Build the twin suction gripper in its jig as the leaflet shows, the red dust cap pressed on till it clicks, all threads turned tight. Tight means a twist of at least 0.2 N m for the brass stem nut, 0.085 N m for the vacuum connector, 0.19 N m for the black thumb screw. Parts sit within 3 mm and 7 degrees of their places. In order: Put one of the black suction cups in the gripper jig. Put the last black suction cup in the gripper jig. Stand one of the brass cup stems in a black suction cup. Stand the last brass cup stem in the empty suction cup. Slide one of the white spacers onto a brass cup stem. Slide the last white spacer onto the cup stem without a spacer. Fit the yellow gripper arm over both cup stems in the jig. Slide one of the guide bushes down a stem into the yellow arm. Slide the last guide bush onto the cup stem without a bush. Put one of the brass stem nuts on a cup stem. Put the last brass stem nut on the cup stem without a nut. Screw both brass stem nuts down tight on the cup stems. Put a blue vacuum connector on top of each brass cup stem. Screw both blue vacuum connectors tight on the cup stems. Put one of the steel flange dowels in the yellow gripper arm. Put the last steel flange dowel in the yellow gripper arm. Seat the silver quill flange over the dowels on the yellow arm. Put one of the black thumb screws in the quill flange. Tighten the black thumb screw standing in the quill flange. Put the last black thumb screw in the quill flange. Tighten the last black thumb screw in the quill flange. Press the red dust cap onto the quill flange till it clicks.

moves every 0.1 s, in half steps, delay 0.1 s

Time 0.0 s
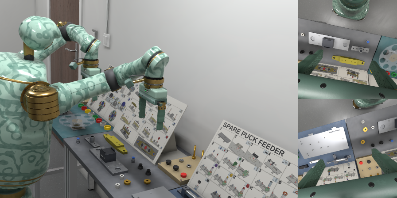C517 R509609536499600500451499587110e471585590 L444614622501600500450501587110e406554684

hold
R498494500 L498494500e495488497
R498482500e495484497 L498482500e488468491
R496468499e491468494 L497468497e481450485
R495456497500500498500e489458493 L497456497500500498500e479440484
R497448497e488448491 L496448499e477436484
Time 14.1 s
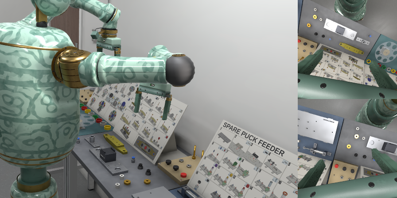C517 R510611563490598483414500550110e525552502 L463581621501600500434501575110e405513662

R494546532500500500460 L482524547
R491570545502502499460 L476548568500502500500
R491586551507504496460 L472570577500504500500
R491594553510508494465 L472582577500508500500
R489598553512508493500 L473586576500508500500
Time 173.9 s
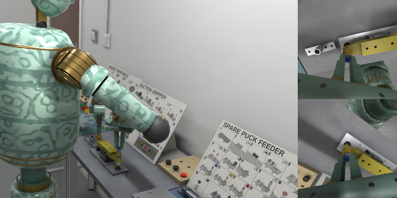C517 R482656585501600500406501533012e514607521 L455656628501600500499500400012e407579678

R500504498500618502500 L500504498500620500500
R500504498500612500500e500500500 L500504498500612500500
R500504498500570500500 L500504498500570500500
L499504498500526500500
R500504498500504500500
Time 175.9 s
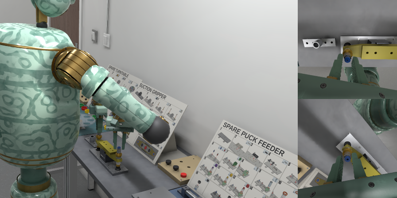C517 R482656584501600500401501489022e513607520 L455656628501600500542500409022e408579678

R500498500500386500500 L500498498500384500500
R500498500500386498500 L498500500500386500500
R500500500500386498500e494508499 L498500500500386500500
R500500500500384500500 L500498500498384500500
R498500500500384500500 L500498500498384500500
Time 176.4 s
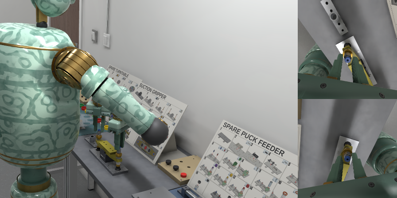C517 R482656584500600500473500404022e512609520 L455656627502600500600498505022e409576677

R500500500500384498500e494506499 L500500500500384500500
R500500500500386498500 L498500500500386500500
R500498500500386500500 L498500500500386500500
R498500500500386500500e495508497 L500500500500384500500
R498500500500386500500 L500500500500386500500
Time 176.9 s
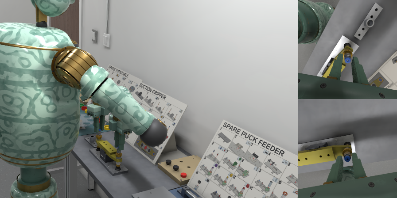C517 R482656585501600500572499431022e511610520 L455656628502600501543499590022e410574677

R499500498500384500500 L500498500498386500500
R500498498502384500500e493510496 L499498498498384500500
R500498500502386500500 L498500500500384500500
R500500500500392500478 L500500500500394500478
R500500500500432498500 L500498500500432500500
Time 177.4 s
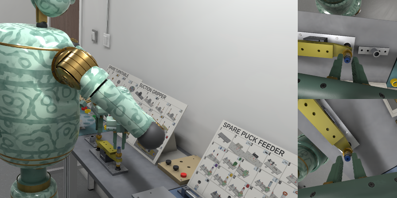C517 R482656584501600500596499529012e510612519 L455656628501600500443500582013e411572677

R500500500500476500500
hold
R498500500500508500500 L500500500500508500500
R498500500500548500500e498502500 L500500500500548500500
R500502500500592500500 L500502500500592500500
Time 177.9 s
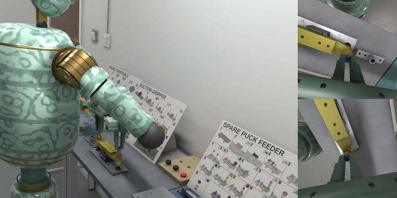C517 R482656584501600500597499525012e510612519 L455656628501600500446500584012e411572677

R500502500500612500500 L498502500500612500500
R500504500500614500500e502498499 L498504500500614500500
R500504500500614500500 L500504500500614500500
R500504500500616500500 L500504500500616500500
R500504500500616500500e500498500 L500504500502616500500
